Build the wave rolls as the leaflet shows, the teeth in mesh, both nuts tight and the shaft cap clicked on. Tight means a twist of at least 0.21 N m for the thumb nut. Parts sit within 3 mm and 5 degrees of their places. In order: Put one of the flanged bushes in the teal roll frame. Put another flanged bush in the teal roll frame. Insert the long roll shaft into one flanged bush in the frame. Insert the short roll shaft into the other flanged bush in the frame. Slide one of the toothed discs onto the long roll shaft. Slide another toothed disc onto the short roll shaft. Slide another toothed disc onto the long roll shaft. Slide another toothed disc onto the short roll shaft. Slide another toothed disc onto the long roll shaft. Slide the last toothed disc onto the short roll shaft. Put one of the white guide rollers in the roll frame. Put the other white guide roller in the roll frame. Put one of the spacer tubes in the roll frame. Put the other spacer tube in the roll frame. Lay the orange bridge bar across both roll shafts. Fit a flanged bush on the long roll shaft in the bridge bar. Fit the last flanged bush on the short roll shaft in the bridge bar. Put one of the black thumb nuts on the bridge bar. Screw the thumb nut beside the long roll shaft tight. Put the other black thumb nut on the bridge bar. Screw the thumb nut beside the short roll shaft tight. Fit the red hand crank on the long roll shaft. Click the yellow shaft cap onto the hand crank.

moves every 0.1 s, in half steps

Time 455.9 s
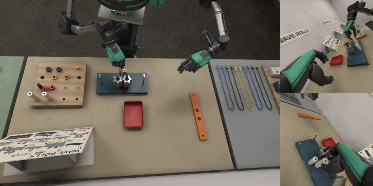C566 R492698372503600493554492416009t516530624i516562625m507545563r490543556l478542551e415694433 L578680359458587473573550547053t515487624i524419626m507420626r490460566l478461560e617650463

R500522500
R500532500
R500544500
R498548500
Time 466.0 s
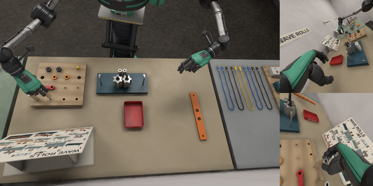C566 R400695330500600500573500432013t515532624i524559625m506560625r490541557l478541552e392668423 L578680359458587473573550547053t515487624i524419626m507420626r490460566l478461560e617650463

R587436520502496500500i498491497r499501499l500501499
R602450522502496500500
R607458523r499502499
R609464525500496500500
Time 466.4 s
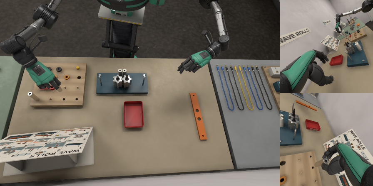C566 R420684334500600500575500434013t515532624i524559625m506560625r490542556l478542551e395670422 L578680359458587473573550547053t515487624i524419626m507420626r490460566l478461560e617650463

R611468524
R611472524501496498500
R611476524501496498500
R613476524
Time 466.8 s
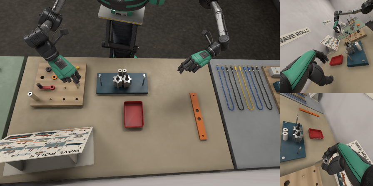C566 R443678339500600500577500436013t515532624i524559625m506560625r490543556l478542551e401672419 L578680359458587473573550547053t515487624i524419626m507420626r490460566l478461560e617650463

R613478524500496500500
R611480524
R611484526500496500500
R613486526500496498500
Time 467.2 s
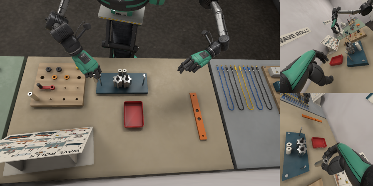C566 R467674344500600500578500438013t515532624i524559625m506560625r490543556l478542551e410672415 L578680359458587473573550547053t515487624i524419626m507420626r490460566l478461560e617650463

R615488525500496498500e546490476
R613490524e528470472
R613492526500496500500e518454471
R611496524e528458471
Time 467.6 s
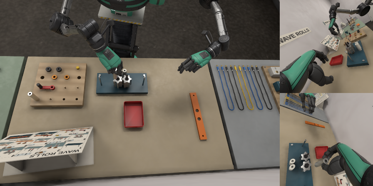C566 R491672349500600500580500440013t515532624i524559625m506560625r490543556l478542551e417667409 L578680359458587473573550547053t515487624i524419626m507420626r490460566l478461560e617650463

R613498524500496498500e550472476
R613504524
R611506524500498498500
R600516523500498498500e561490489
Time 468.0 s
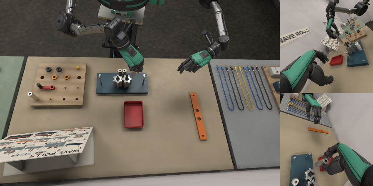C566 R514672354500600500581500441013t515532624i524559625m506560625r490543556l478542551e430663405 L578680359458587473573550547053t515487624i524419626m507420626r490460566l478461560e617650463

R585520518498498499500e541480490
R557526513e518478491
R531526507e502482493
R511518502e495492497
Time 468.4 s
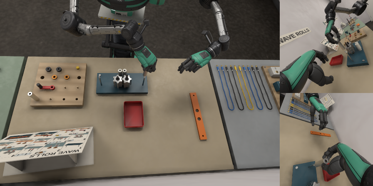C566 R528677357501600500582499442013t515532624i524559625m506560625r490543556l478542551e435659403 L578680359458587473573550547053t515487624i524419626m507420626r490460566l478461560e617650463

R500506500
R498500500
R498500500500498500500
hold
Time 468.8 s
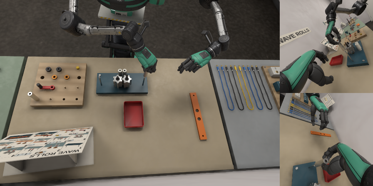C566 R528678357501600499582499443013t515532624i524559625m506560625r490543556l478542551e435658403 L578680359458587473573550547053t515487624i524419626m507420626r490460566l478461560e617650463

hold
hold
R498506500
R499512502498500499500
R499514502
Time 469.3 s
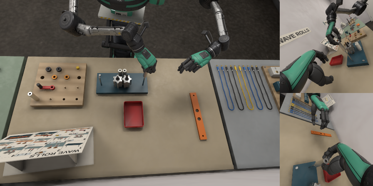C566 R528680357501600499582498443013t515532624i524559625m506560625r490543556l478542551e434659403 L578680359458587473573550547053t515487624i524419626m507420626r490460566l478461560e617650463

R498510500
R498510500
R500514500
R500524500
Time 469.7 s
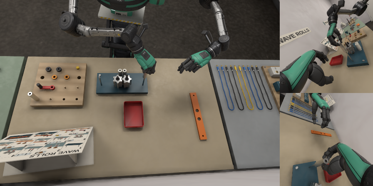C566 R528682357502600498582498443013t515532624i524559625m506560625r490543556l478542551e433661404 L578680359458587473573550547053t515487624i524419626m507420626r490460566l478461560e617650463

R500534500
R500544502
R500554500
R498560500
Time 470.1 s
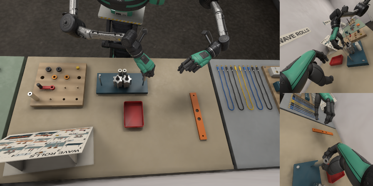C566 R528691357501600498582498443013t515532624i524559625m506560625r490543556l478542551e433665405 L578680359458587473573550547053t515487624i524419626m507420626r490460566l478461560e617650463

R498560500
R500556500
R500554500
R500542500
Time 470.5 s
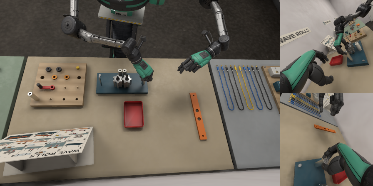C566 R528704357501600499582498443013t515532624i524559625m506560625r490543556l478542551e432670408 L578680359458587473573550547053t515487624i524419626m507420626r490460566l478461560e617650463

R500528500
hold
R498504500
hold
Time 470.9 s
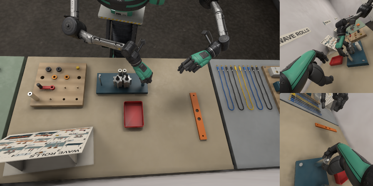C566 R528707358501600498582498443013t515532624i524559625m506560625r490543556l478542551e432672409 L578680359458587473573550547053t515487624i524419626m507420626r490460566l478461560e617650463

hold
R500500500t501513497i499493498m499493497
Rt500504499i500498499m500497499
Rt500499500i500501500m500501500
R500500500i500502500
Rt500499500i499502500m500502500
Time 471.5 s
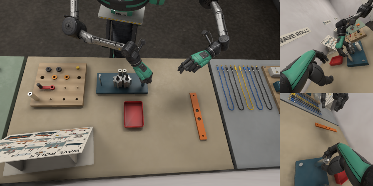C566 R528708357501600498582498443017t515530624i524561626m506562626r490543556l478542551e432672409 L578680359458587473573550547053t515487624i524419626m507420626r490460566l478461560e617650463

Rt500498500i500502500m500502500
Rt500495500i500507500m500507500r500499501l500499501
Rt500494500i500507500m500507500r501497503l500500503
Rt500497500r500498506l500499504
